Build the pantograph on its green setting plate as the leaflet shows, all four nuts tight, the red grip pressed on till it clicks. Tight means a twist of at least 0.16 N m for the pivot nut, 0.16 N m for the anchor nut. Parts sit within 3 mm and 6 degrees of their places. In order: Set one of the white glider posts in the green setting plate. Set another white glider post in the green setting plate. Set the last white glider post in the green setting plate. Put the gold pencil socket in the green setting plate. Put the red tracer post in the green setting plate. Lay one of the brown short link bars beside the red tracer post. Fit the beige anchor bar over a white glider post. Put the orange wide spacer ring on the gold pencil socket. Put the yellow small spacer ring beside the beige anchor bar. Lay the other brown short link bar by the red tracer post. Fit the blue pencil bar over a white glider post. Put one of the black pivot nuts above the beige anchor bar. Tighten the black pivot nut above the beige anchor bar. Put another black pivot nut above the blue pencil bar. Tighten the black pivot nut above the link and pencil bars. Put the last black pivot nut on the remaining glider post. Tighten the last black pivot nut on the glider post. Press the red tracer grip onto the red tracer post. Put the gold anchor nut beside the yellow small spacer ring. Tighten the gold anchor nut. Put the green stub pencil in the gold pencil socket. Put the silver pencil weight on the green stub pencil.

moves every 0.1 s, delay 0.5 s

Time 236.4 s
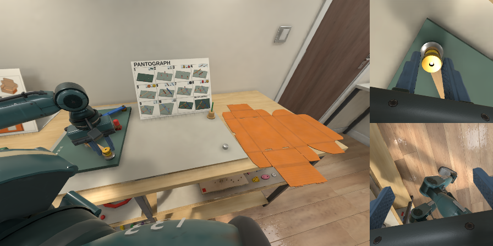C539 R621582237500600500517500402110e615536162 L428591324501600502427501431031e373537271

L500500501500440500500e500500501
L500500500500440500500
L500500500500440500500
L500500500499440499500e501501502
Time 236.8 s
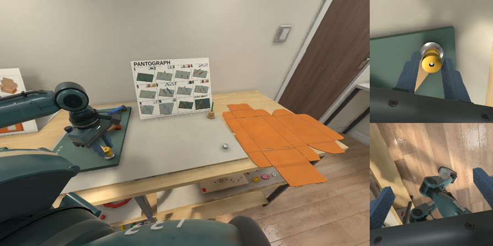C539 R621581237500600500517500402110e615536163 L428591324500600502505502400031e373537271

L500500500500440499500
L500500500500440500500
L500500500500440500500
L500500500500441500500e500503501
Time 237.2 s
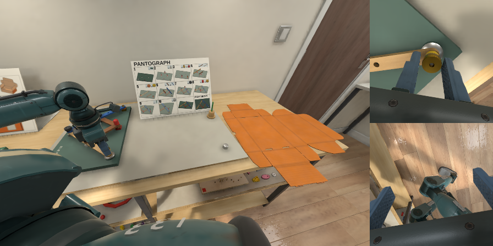C539 R621581237500600500517500402110e615536163 L428590324500600502579501439031e374536272

L500500500500441500500
L500500500500443499484
L500500500500461499500
L500500500500484500500
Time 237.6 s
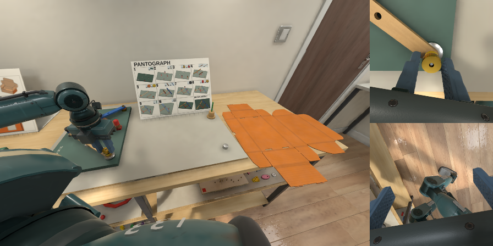C539 R620582237500600500517500402110e615536162 L428591324500600501598500521031e374536272

hold
L501500500500503500500
L501500500500522500500
L501500500500545500500
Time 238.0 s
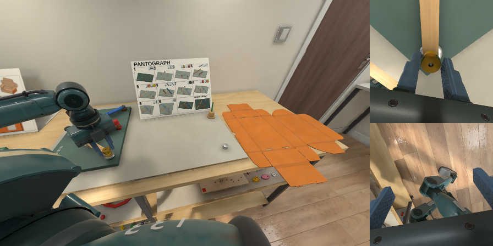C539 R621582237500600500517500402110e615536163 L428591324500600501558499582025e373536272

L501500500500557500500
L500500500500560500500e500502500
L500500500500560500500
L500500500500560500500
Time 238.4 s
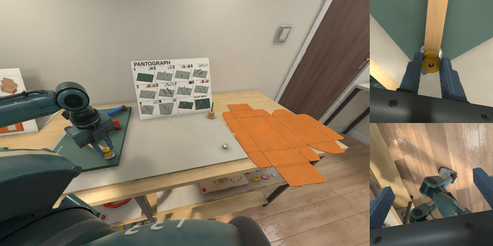C539 R621582237500600500517500402110e615536162 L428591324500600501565499576025e374536272

L500500500500560500500
L500500500500560500500e500504501
L500500500501560500500
L500500500501560500500
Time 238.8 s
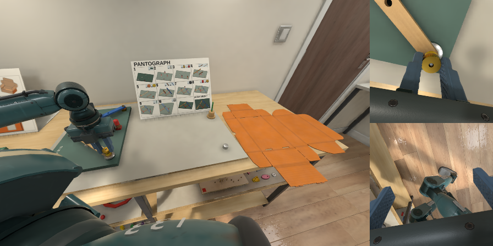C539 R620581237500600500517500402110e615536162 L428591324500600501600500503025e373536272

L500500500501560500500
L500500500501560501500
L500500501501560501500e499503500
L500500501501560500500
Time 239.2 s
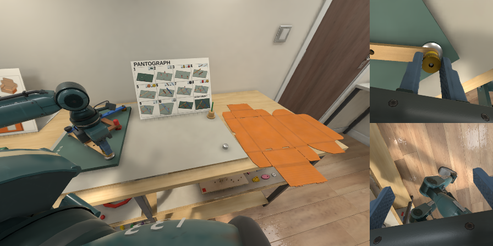C539 R621581237500600500517500402110e615536162 L428591324500600501567501426025e373537272

L500500501501560500500
L500500501501560500500
L500500501501560500500
L500500501501559500500e500502500
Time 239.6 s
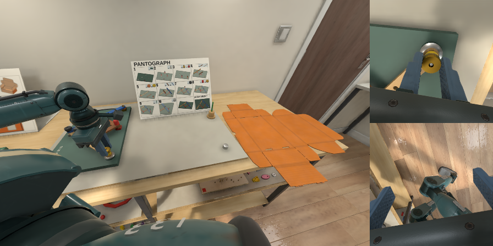C539 R620582237500600500517500402110e615536163 L428591324500600501487501401025e373537272

L500500501501559500500
L500500501501560499500
L500500501500560499500
L500500501500557500500e500501501
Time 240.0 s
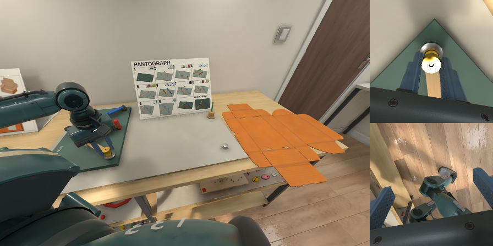C539 R621582237500600500517500402110e615536163 L428591324500600501416500446025e374537272

L500500501501538500500
L501500501501516499500
hold
hold
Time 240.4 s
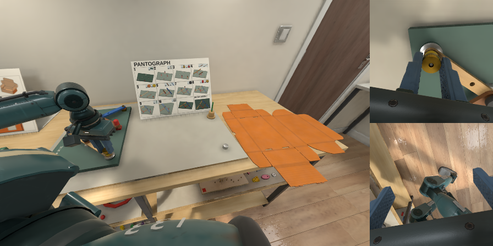C539 R620582237500600500517500402110e615536163 L428591324500600500404500528025e373537272

L501500501500500500515
L501500501500500500506
hold
hold
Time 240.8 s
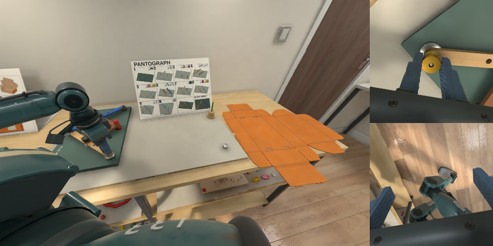C539 R621581237500600500517500402110e615536163 L428591324500600501419500559025e373537272

L500500500500497500500
L500500500500478500500
L500500500500456500500
L500500500500444499500e500502499
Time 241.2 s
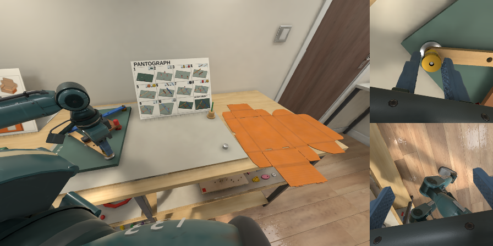C539 R621582237500600500517500402110e615536162 L428591324500600501419500559031e374537272

L500500500500442500500
L500500500500442500500
L500500500500441500500
L500500500500441500500
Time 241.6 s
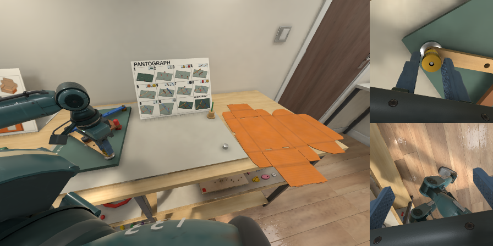C539 R621582237500600500517500402110e615536162 L428591324500600501405500532031e374537272

L500500500500441500500e499501499
L500500500500441500500
L500500500500441500500
L500500500500441500500
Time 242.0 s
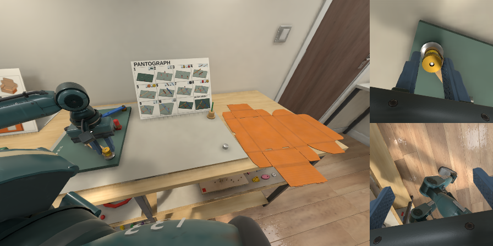C539 R620582237500600500517500402110e615536162 L428591324500600501413501450031e373537272

L500500500500441500500e500502501
L500500500499442500500
L500500500500442499500
L500500500500441500500
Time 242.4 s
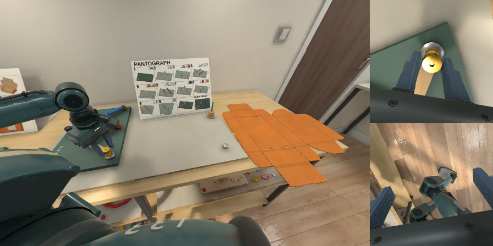C539 R621581237500600500517500402110e615536163 L428591324500600502481502402031e373537272

L500500500500441500500
L500500500500441500500e500502501
L500500500500441500500
L500500500500441499500
